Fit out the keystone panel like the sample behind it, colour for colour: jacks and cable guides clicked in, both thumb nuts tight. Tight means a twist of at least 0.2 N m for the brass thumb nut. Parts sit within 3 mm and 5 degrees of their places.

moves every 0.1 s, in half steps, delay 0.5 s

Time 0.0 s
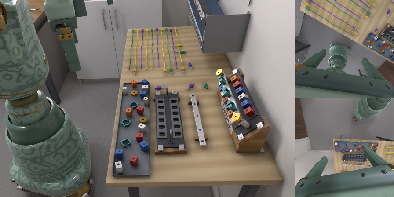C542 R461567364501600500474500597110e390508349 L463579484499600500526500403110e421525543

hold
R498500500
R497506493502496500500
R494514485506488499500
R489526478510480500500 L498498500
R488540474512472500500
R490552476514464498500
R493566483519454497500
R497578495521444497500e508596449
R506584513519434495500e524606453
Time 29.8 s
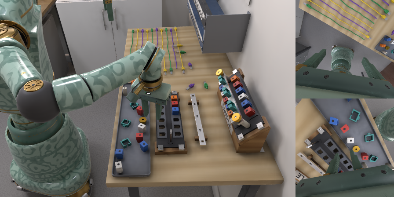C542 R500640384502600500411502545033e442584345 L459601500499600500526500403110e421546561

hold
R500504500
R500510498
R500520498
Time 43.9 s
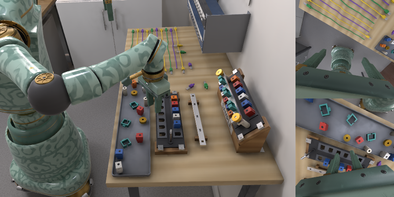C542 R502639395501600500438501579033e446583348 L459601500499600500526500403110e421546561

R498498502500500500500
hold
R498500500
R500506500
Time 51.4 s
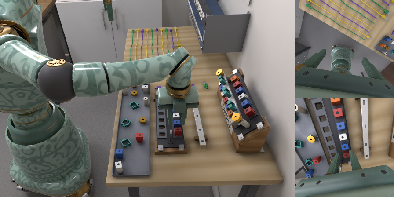C542 R521638378501600501600499504029e452577354 L459601500499600500526500403110e421546561

R449510630500462500500e538490555
R449514628500464500500e540488565
R454514612502468500500
R461514593502472500500
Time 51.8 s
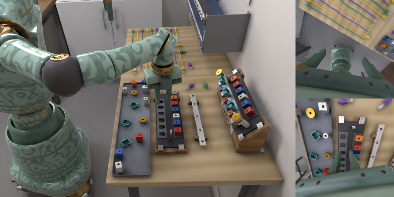C542 R511638404501600500596499529026e454576357 L459601500499600500526500403110e421546561

R477510557502482500500
R490504523
R497500504
hold
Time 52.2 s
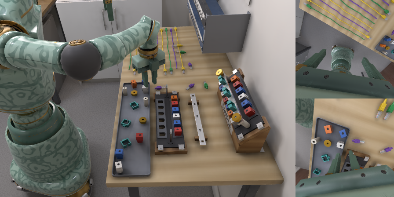C542 R500640431502600499585499553026e462574368 L459601500499600500526500403110e421546561

R500500500
hold
hold
hold
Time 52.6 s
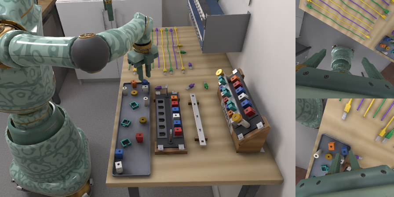C542 R496642441501600500579499562026e466574376 L459601500499600500526500403110e421546561

R498504500498498500500
R496510501498498502500
R496518501
R498524500
R500522500
R500516500
hold
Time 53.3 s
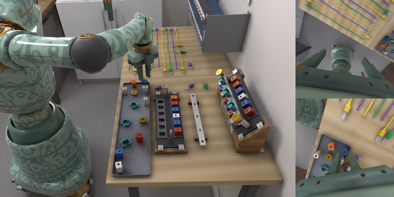C542 R496643441501600500578499562026e466574376 L459601500499600500526500403110e421546561

hold
hold
R498498500500500500474
hold
